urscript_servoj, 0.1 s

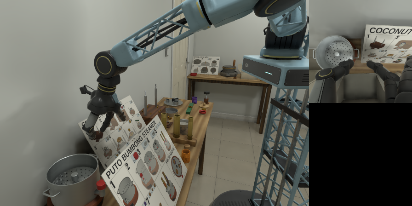R joints -60 75 -62 89 71 44 92, 828 253 261, 31 -14 -94, -38 -93 2, 36, tips 0 -31 176, 30 125 157, 0 28 178, -30 125 157. Torso joints 767. Base. Camera 580 897 605, 4 -94 -34, -100 -4 -1
servoj([-1.0477, 1.3139, -1.0890, 1.5477, 1.2399, 0.7678, 1.6071])
rq_move(195)
set_thumb([0.000, -0.031, 0.176])
set_index([0.030, 0.125, 0.157])
set_middle([0.000, 0.028, 0.178])
set_ring([-0.030, 0.125, 0.157])
set_torso([0.767])
set_base([0.000, 0.000, 0.0000])

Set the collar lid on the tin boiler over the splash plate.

servoj([-1.0342, 1.2505, -1.0572, 1.6874, 1.2947, 0.7176, 1.3897])
rq_move(196)
set_ring([-0.030, 0.126, 0.156])
set_base([0.000, 0.000, 0.0005])
